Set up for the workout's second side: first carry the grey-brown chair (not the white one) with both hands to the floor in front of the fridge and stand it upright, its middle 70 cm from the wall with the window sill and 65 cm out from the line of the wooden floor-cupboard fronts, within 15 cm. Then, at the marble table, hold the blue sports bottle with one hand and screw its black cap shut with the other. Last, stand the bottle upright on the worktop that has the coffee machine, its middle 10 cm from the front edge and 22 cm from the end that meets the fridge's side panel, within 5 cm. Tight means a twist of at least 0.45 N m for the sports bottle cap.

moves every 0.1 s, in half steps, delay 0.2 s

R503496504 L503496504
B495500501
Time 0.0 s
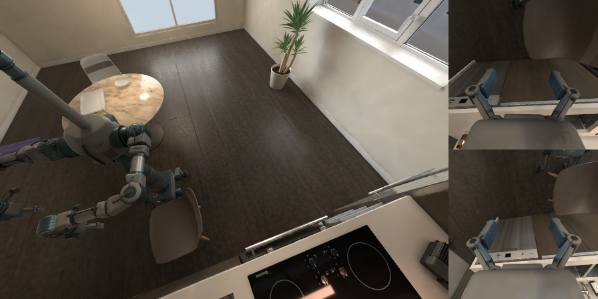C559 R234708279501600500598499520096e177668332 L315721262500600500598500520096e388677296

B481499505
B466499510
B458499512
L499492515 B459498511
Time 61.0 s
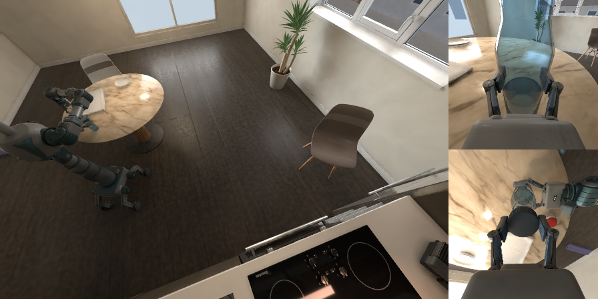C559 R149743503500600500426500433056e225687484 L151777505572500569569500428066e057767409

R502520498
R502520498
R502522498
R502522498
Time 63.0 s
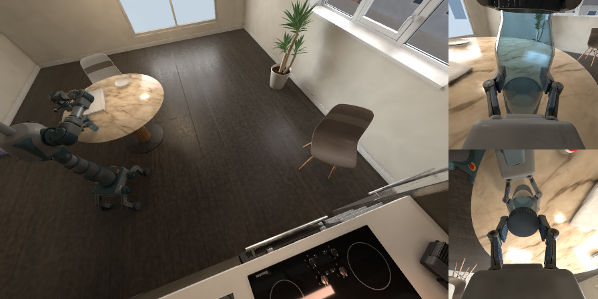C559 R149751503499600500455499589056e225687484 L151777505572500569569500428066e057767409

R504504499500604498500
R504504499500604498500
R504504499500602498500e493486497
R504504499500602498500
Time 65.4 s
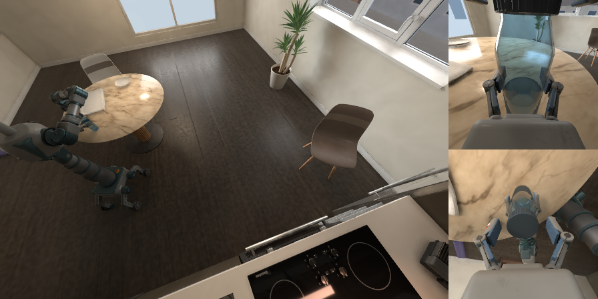C559 R149751503500600499564499423085e223676482 L151777505572500569569500428066e057767409

R550436486
R576448483
R594464480 L502494498
R599472477 L502476498
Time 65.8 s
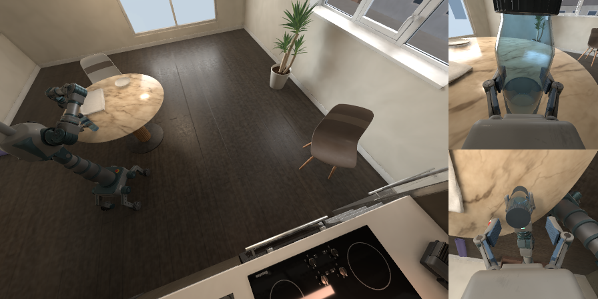C559 R156738501500600500564500423085e234669479 L151777505572500569569500428066e058767409

R599474477e590484471 L502452498
R601472477e589486465 L504426499502496500500
R601472477e588492461 L502408502502490500500
R601472477e585496455 L497398515500488500500
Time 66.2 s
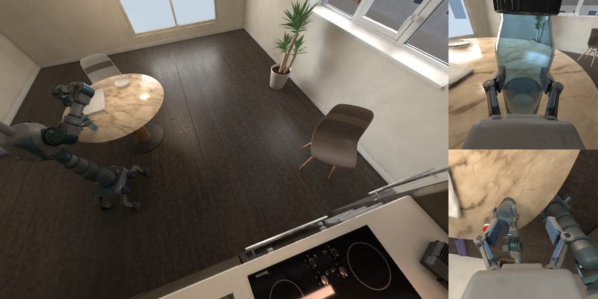C559 R177733497499600500564501423085e255665472 L151771505572501570570500428066e059769406

R599474477 L491396530502486500500
R600474479 L485402548502486500500
R598474479 L479412561502486500500
R594474478 L476414568502488500500
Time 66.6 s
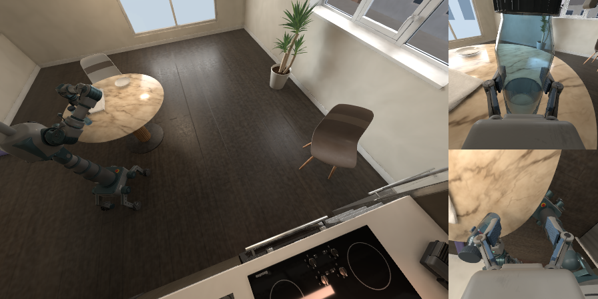C559 R198727492499600500564501423085e274665460 L150750510565501576576500435066e072776408

R584476480 L474416568500488500500
R564482484 L476418566500488500500e526486583
R542486488 L477424559502488498500e523482577
R521492492 L478438547502490498500e518482562
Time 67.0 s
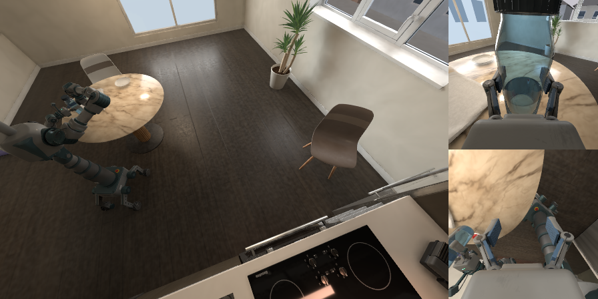C559 R218722488499600500564501423085e288668448 L145732525559501581581500441066e078774425

L486456531500492500500e513486544
L491474516e507492525
hold
hold
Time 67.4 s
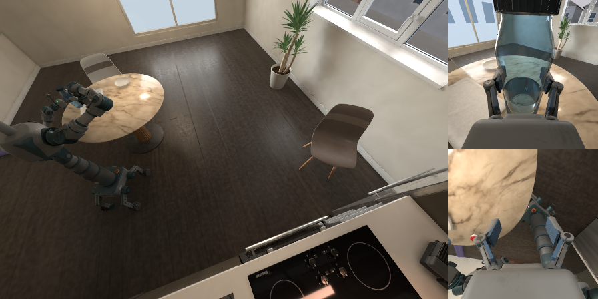C559 R222721487500600500564500423085e290669446 L141720534553500585585500447066e081771435

hold
hold
hold
R495496497 L495498497
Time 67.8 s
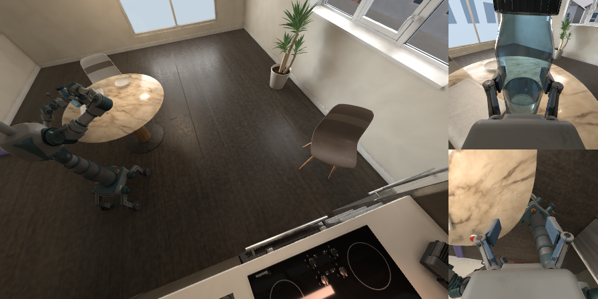C559 R222721487500600500564500423085e290669446 L141720535553500585585500447066e081771435

hold
hold
hold
hold
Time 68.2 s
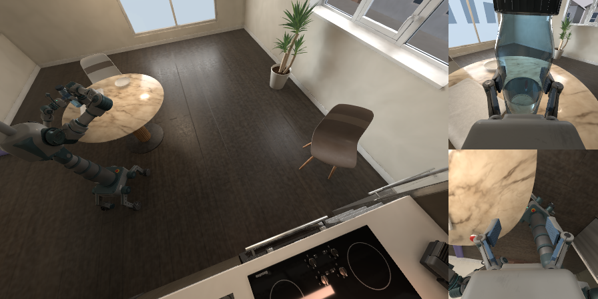C559 R222721487500600500564500423085e290669446 L141721535553500585585500447066e081771435

B499498499
B497493498
B494484496
B490475493
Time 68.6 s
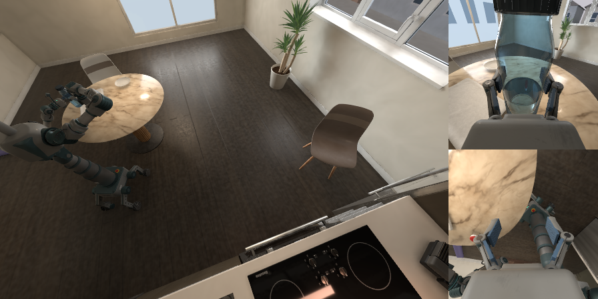C559 R222721486500600500564500423085e291669445 L141721535553500585585500447066e082771435

B487467490
B484460488
B481454486
B479450485
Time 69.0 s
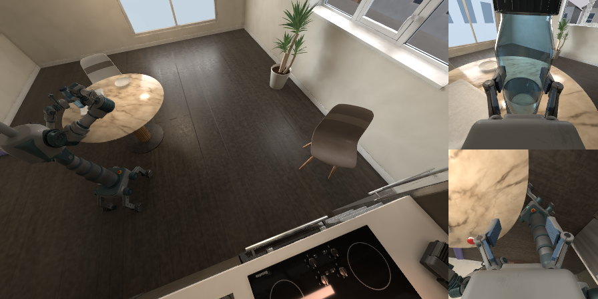C559 R235721480501600500562499421085e307669435 L156721530555500583583499445066e098772432

B477445483
B475441482
B474439481
B474438481
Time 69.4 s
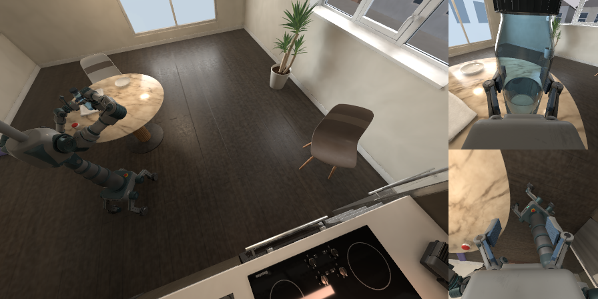C559 R264721467500600500558500418085e333669418 L187721521559500581581500441066e124771425

B474437481
B474437481
B474439481
B476443482
